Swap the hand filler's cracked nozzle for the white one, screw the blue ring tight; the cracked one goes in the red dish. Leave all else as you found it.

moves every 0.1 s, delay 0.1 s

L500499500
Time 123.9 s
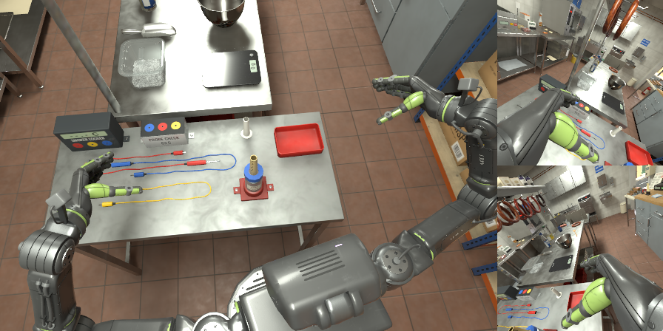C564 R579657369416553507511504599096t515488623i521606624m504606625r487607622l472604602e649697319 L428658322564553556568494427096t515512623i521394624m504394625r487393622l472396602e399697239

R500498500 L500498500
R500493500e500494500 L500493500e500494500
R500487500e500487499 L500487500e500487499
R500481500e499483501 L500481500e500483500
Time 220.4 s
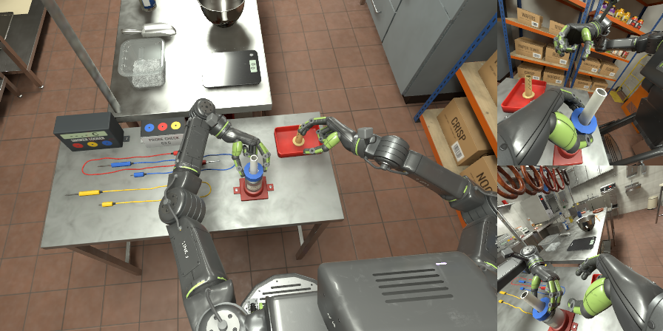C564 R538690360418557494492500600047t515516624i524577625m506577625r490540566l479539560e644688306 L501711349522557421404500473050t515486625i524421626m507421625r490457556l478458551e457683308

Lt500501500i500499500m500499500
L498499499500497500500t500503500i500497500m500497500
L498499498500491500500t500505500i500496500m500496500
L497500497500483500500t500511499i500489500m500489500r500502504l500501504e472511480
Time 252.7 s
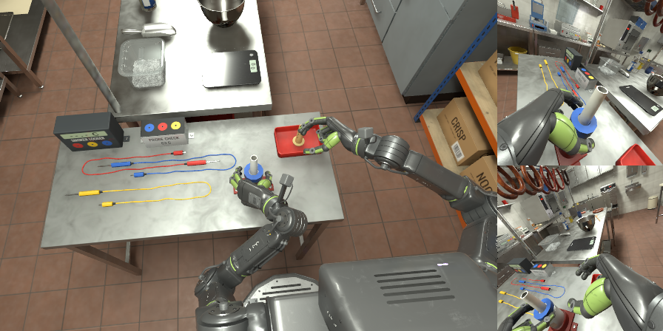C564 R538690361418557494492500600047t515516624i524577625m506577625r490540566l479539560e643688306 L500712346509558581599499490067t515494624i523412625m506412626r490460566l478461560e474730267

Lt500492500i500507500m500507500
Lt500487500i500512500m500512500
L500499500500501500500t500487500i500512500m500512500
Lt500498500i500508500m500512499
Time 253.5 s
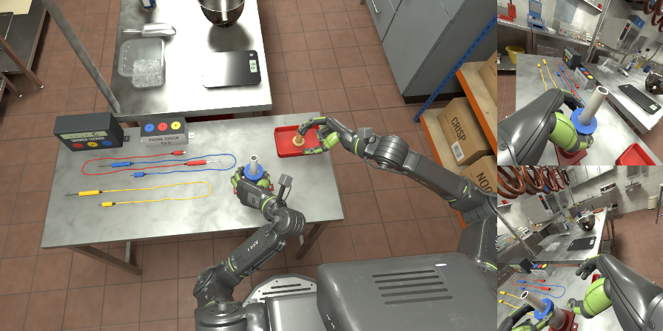C564 R538690361418557494492500600047t515516624i524577625m506577625r490540566l479539560e643688306 L500712346510558581599499488051t515486624i524420625m506421625r490459565l479461559e473730267

L499499499500502500500t504457486i498523495m500522494r500500497
L498500499500507500500r500500497l501500498e495503489
L497500500500514500500l501500498e488504481
L496500502501524500500r500500497l500500498
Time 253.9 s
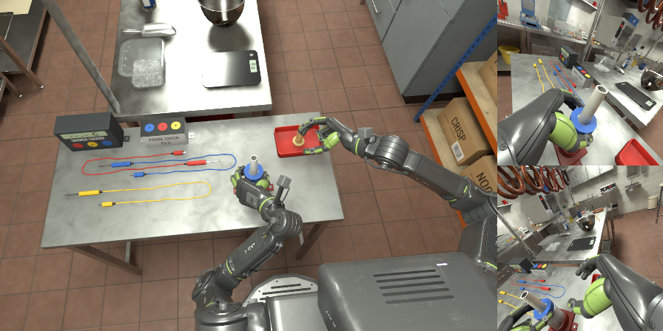C564 R538690360418557494492500600047t515516624i524577625m506577625r490540566l479539560e643688306 L501712346516558580598499480049t516485624i524421625m506421625r490460561l479461556e472730265

L495501504501533500500
L494501504500537499500r500499497l500500498e430475479
L495501505500538499500e426463482
L496502505500538500500r500499498l500499498
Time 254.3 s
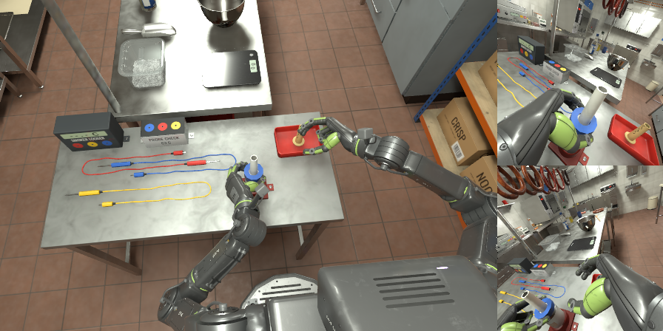C564 R538690360418557494492500600047t515516624i524577625m506577625r490540566l479539560e643688306 L500712346552557563578499437049t516486624i524421625m506421625r490459558l479460554e451726256

L498502505500538500500
L498502505500534500500
L499502504499530499500r499499499l500499499
L500502504499527500500
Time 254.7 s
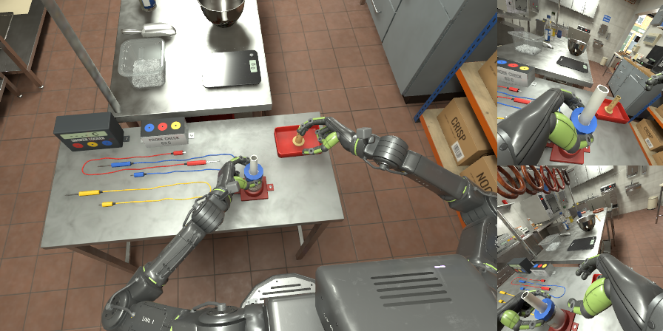C564 R537690360418557494492500600047t515516624i524577625m506577625r490540566l479539560e643688306 L500712347577557529536500407049t517486624i524421625m507422625r490459557l478459552e426705253

L500502503499524500500
L500502503499522500500t502456485m499520494r500498499l500499499e493480516
L500502503500521500500
L501501503500519500500
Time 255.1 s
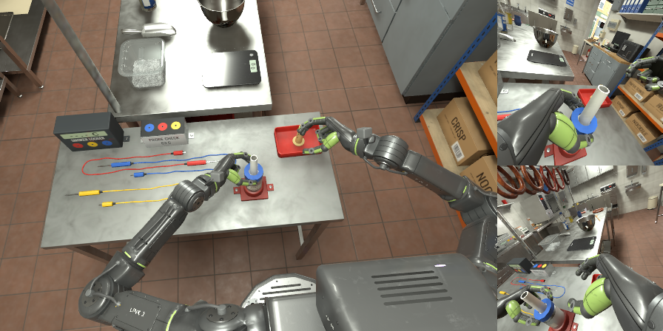C564 R537690360418557494492500600047t515516624i524577625m506577625r490540566l479539560e643688306 L500712347582557501502499400049t516486625i524421625m506422625r490457556l478458551e418690259

L501501502500517500500
L501501502500515500500
L501501502499513500500
L501501501499513500500
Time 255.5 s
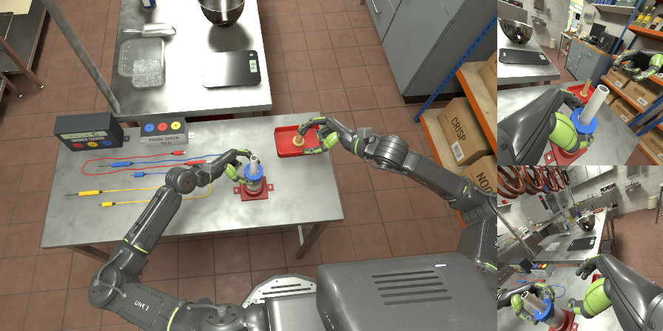C564 R537690360418557494492500600047t515516624i524577625m506577625r490540566l479539560e643688306 L500712348580557482478500402049t516486625i524422625m506422625r490457556l478458551e421692265

L501501501500514500500
L502501501500514500500
L502500501499514500500
L502500501499514500500
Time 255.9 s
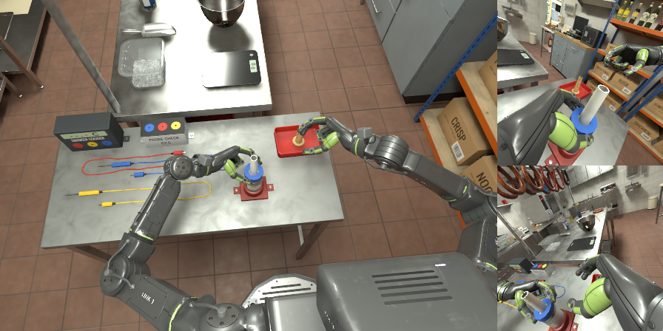C564 R537690360418557494492500600047t515516624i524577625m506577625r490540566l479539560e643688306 L500712348576556468460500408049t516486625i524421625m506422625r490457556l478458551e425695271

L502500501500513501500
L502500501500513501500
L502500501500514500500
L502500501500514500500
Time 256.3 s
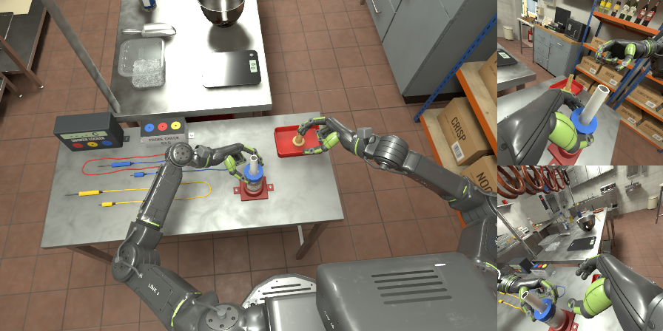C564 R537690360418557494492500600047t515516624i524577625m506577625r490540566l479539560e643688306 L500712348569557454444500417049t517486625i524422625m506422624r490457556l478458551e430696279

L502500500499514501500
L502499500499511501500t500456485i498521496m500518496
L501499500499508501500
L500499499500500500500
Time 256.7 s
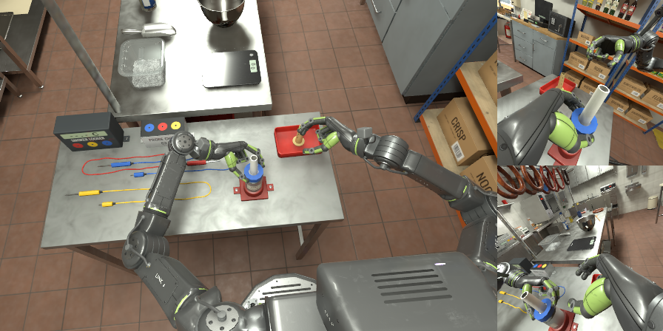C564 R538690361418557494492500600047t515516624i524577625m506577625r490540566l479539560e643688306 L500712348561557445432501426049t518487625i524422625m506423624r490457556l478458551e435695286

hold
Lt499456485i498520496
hold
L501499499
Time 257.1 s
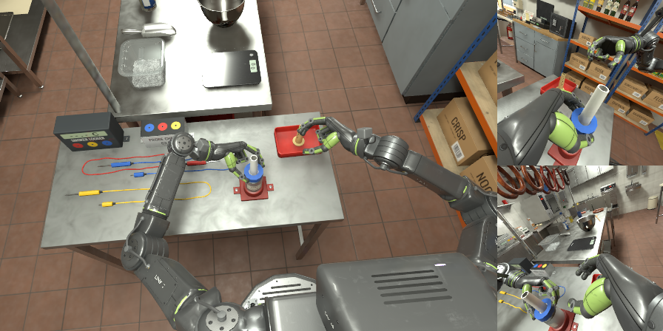C564 R538690360418557494492500600047t515516624i524577625m506577625r490540566l479539560e644688306 L500712348562557446434501425049t517486625i524422625m506422624r490457556l478458551e434695285

Lt499460489i498519497m501517497
Lt498481497i499509499m500508499
L500499500t500501500i500499500m499500500
L500498500t500502500i500497500m500498500
L499498500t500504499i500495500m500495500
L496494502t499512499i500487500m501486501r500501502l500501501
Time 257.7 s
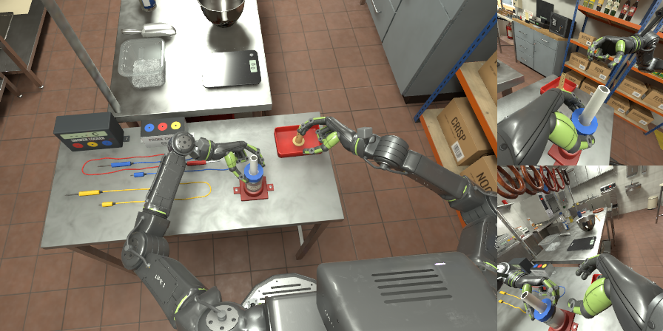C564 R538690361418557494492500600047t515516624i524577625m506577625r490540566l479539560e644688306 L500712349562557446434501425054t518489625i524420625m505421624r490457556l478458551e435695285

L493489506t498524498i500478500m500475501r500502506l501503503
L487482510500499500500t498519499i500484500m501481500r500502504l501502506
L481478514500498500500t499509499i500491499m500490499r500502507l501501504
L473479518500494501500t499499501l500500502
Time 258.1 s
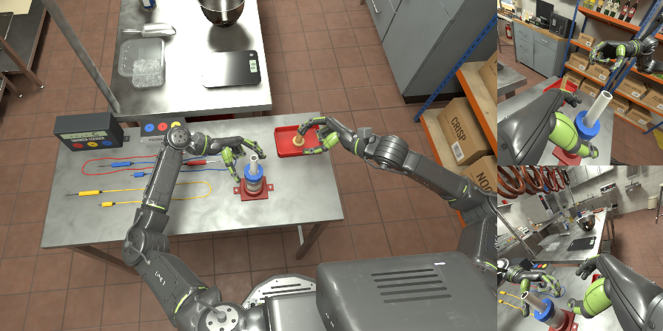C564 R537690361418557494492500600047t515516624i524577625m506577625r490540566l479539560e644688306 L497708351562557445434501425096t516510624i524399626m506399626r490458560l478460554e435693288

L465484521500488501500t500497501r500501505l500500502
L462489519500486501500r500500502
L466491516500487501500r500500501
L475492513500489501500r500500501l500500502
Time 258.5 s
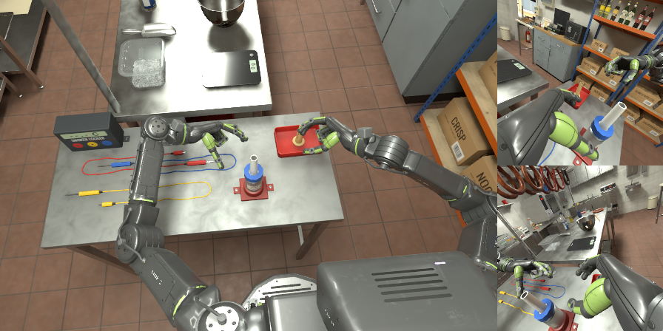C564 R538690361418557494492500600047t515516624i524577625m506577625r490540566l479539560e644688306 L483701360569557455445500417096t515509624i524398625m506398625r490460565l478460557e433688289

L483494510500492500500
L491496505500496500500
L497498501l501500501
hold
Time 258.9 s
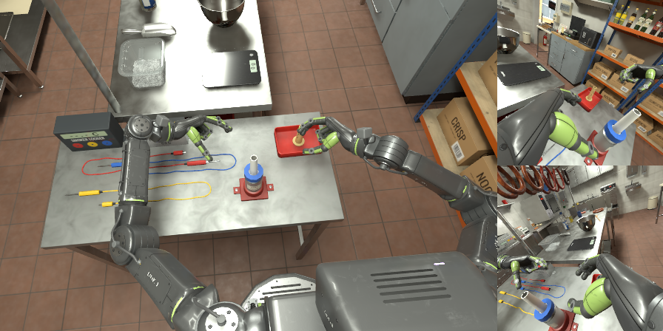C564 R537690360418557494492500600047t515516624i524577625m506577625r490540566l479539560e644688306 L475699365573557463455500411095t515508624i524398625m506398625r490460566l478460559e431685288

hold
L501499498
hold
L501499498
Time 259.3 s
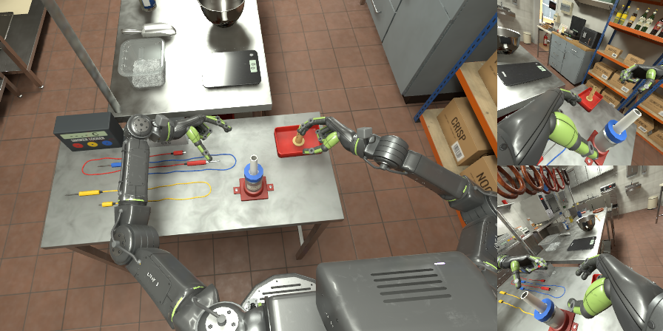C564 R537690361418557494492500600047t515516624i524577625m506577625r490540566l479539560e644688306 L475699365573557463455500411095t515508624i524398625m506398625r490460566l479460559e431685288

hold
hold
hold
hold
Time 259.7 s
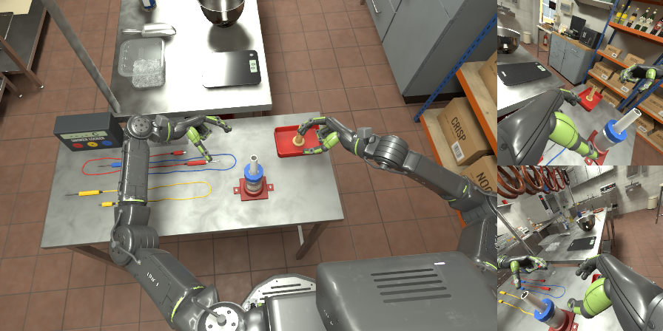C564 R537690361418557494492500600047t515516624i524577625m506577625r490540566l479539560e644688306 L475699365573557463455500411095t515508624i524398625m506398625r490460566l479460559e431685288

done
